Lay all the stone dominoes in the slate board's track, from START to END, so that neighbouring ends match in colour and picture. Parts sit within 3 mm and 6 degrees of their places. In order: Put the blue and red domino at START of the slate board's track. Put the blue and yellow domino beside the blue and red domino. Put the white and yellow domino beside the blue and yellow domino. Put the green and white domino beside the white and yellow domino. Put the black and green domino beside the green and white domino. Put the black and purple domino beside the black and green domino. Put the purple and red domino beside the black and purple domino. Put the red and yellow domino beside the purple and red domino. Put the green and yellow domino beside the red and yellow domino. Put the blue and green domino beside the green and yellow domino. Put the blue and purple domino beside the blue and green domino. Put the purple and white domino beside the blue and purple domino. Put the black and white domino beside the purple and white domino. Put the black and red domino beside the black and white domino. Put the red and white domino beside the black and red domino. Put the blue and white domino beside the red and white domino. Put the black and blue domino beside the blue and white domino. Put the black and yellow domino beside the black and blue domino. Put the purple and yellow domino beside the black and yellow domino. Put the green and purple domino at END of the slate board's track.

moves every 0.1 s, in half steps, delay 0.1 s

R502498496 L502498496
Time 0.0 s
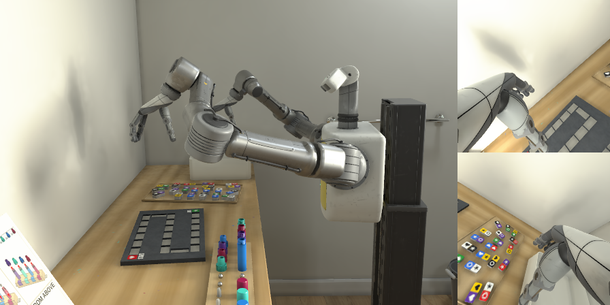C512 R490571730500600500401500516104t509490633i525612635m507613635r489613631e578573759 L439558603500600500599500484104t509510633i525388635m506387635r489387631e488544520

Li499500500m500502500
Li497500500m499521498r499511501
Li494500500m498547484r499545493
Li493500500m500557458r500562468
Lm502539455r501551444
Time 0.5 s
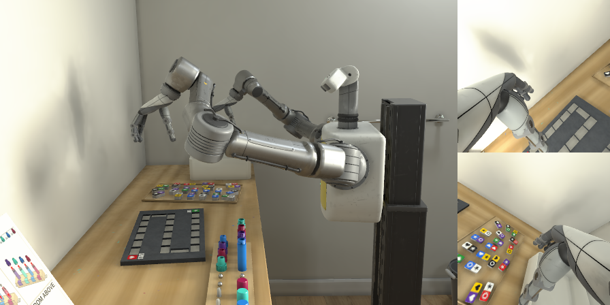C512 R490571729500600500401500516104t509490633i525612635m507613635r489613631e578573759 L439558603500600500599500484093t509510633i521388635m505414631r488407632e488544520

R503498499 Lm502515470r502522452
Lm501503488
Lm500501494r500499492
Lt500498501i499501500m500500495
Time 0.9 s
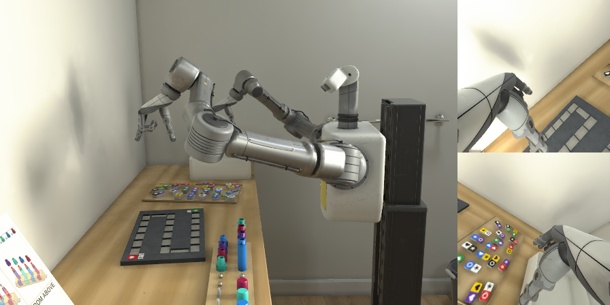C512 R490571730500600500401500516104t509490633i525612635m507613635r489613631e578573759 L439558603500600500599500484073t509510633i517389635m507453585r489457574e488544520

L503498499500518500500t501494501i500504501
L503498499500546500500t502491500i500506500
L502498496502548501500t502490500i500507499
L503498495502526501500i500507499
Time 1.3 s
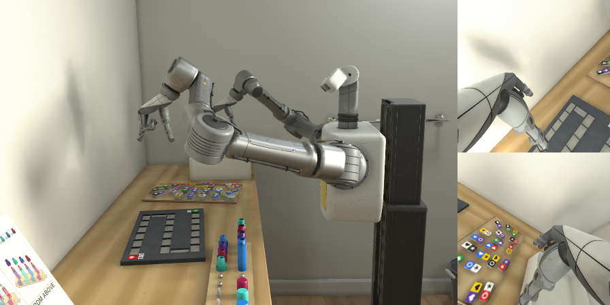C512 R490571730500600500401500516104t509490633i525612635m507613635r489613631e578573759 L439558604500600499595499470064t510504635i516395636m507453580r489456571e488546518

Lt501495499i500507499
L503498499t501493500i500509500
Lt502491500i500506500
Lt501495500i500506500
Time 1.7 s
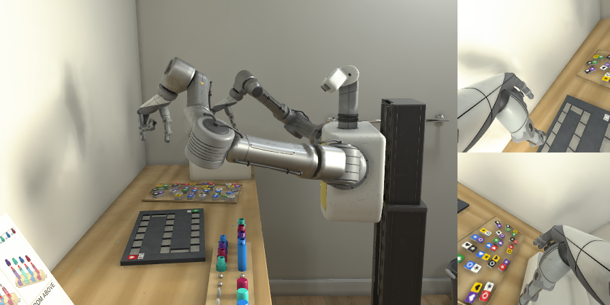C512 R490571730500600500401500516104t509490633i525612635m507613635r489613631e578573759 L439558603500600500591500459049t511495634i516406635m507453580r489456571e488547517

Lt501495500i500504500
L503498495t500496500i500505500
Lt501485499i501515499m500500497r500500498
Lt500499500i499500500m499500500r501500500
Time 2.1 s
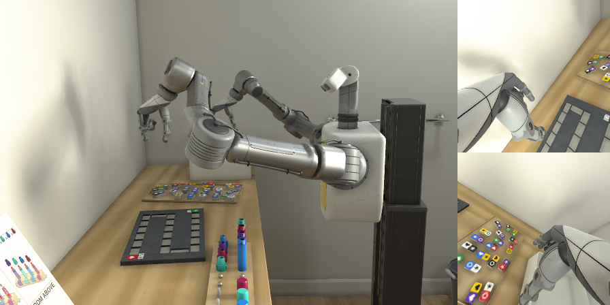C512 R490571730500600500401500516104t509490633i525612635m507613635r489613631e578573759 L439558603500600500591500459038t512487634i516413635m507453580r489456571e488547516

L503498497i500495500m500500501r500500501
hold
Lt500502500 B500500499
B499501492
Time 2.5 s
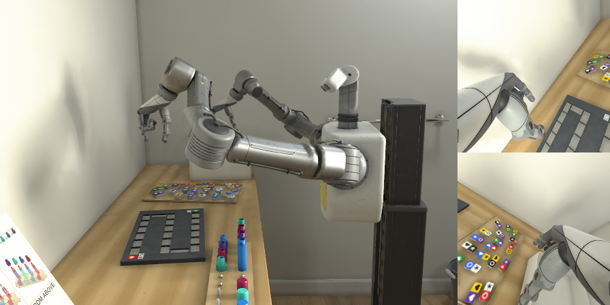C512 R490571730500600500401500516104t509490633i525612635m507613635r489613631e578573759 L439558603500600500591500459037t513486634i517413635m507453580r489456571e488547516

B497503480
B495506465
R505496498 B494508452
B493509441
